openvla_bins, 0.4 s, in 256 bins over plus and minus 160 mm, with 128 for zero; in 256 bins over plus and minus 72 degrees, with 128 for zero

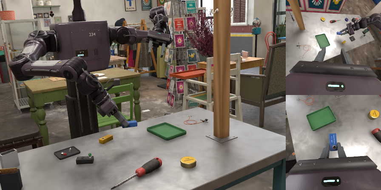R -72 107 1120, 63 71 31, 21 23 -95, 24. L 62 -201 1351, -13 84 -53, -97 -21 -9, 50. Camera 1337, -7 -97 -25

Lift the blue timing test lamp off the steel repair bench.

100 97 155 127 105 121 1 128 128 128 128 128 128 117
